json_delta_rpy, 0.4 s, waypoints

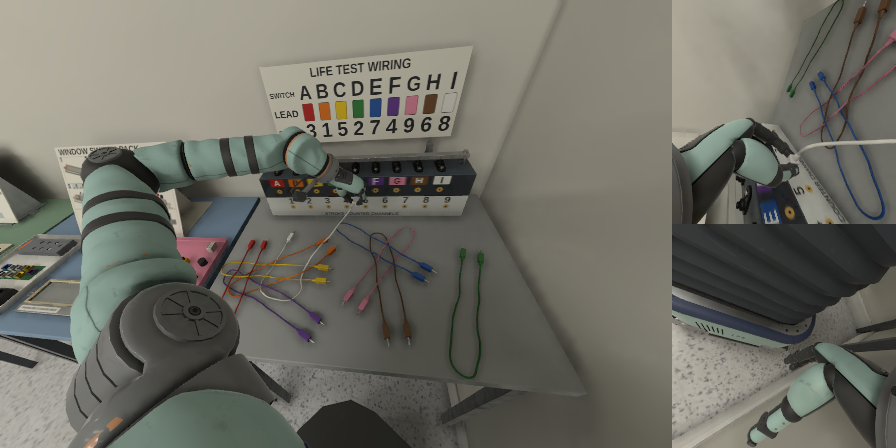R 57 -299 383, -21 -43 -88, 50 72 -47, 81, tips 13 -10 103, 18 89 104, 3 90 105. L 498 351 989, 35 20 -91, -48 88 0, 0, tips 13 -32 104, 17 -50 105, 5 -38 53. Base. Head 41 37. Camera 137 59 1348, 51 52 -68, 65 -76 -10

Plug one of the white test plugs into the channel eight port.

{"right": {"position": {"x": 0.0, "y": -0.1, "z": -0.1}, "rotation": {"roll": 0.0, "pitch": -0.1, "yaw": 0.0}, "thumb": {"thumb_x": -0.1, "thumb_y": 0.1, "thumb_z": 0.0}, "index": {"index_x": 0.0, "index_y": -0.1, "index_z": 0.0}, "middle": {"middle_x": 0.0, "middle_y": -0.1, "middle_z": 0.0}}, "left": {"position": {"x": 64.8, "y": -70.1, "z": -0.5}, "rotation": {"roll": 0.4, "pitch": -1.0, "yaw": 2.9}, "thumb": {"thumb_x": 6.0, "thumb_y": -17.1, "thumb_z": -6.8}, "index": {"index_x": -1.2, "index_y": 15.5, "index_z": -6.6}, "middle": {"middle_x": 0.0, "middle_y": 0.0, "middle_z": -0.1}}, "base": {"forward": 0.1, "left": -0.1, "turn_left": 0.0}}
